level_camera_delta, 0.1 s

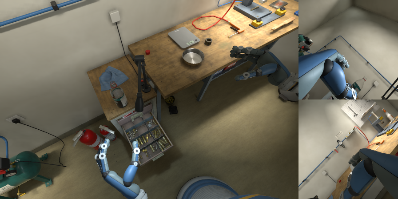R 432 564 529, -98 14 17, 15 -11 98, 154, tips 26 -17 196, 37 167 198, 7 168 200, -22 168 194. L -172 659 137, 4 -4 100, 97 25 -2, 106, tips 27 -11 198, 37 -141 200, 7 -143 200, -22 -142 194. Camera 1599, -5 87 50, 100 6 0

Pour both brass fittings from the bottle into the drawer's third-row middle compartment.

R500501500500500500500t500500500i500500500r500500500 L502510559495483492493t500492500i500505500m500504500r500501500
